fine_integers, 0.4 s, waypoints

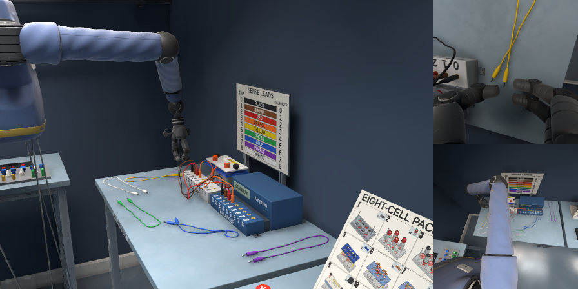R 787 129 66, 1 -21 -98, -1 98 -21, 22, tips 0 -23 158, 15 21 160, -15 21 160. Base. Camera 89 -1854 690, 39 89 -25, 91 -41 -2
78705,12870,6621,-99,31129,-3310,2156,0,-2272,15843,1517,2138,15969,-1517,2131,15989,0,0,0

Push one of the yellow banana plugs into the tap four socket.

78945,12959,5918,257,31005,-3316,2170,0,-2285,15816,1517,2146,15980,-1517,2128,15998,2,-3,-3
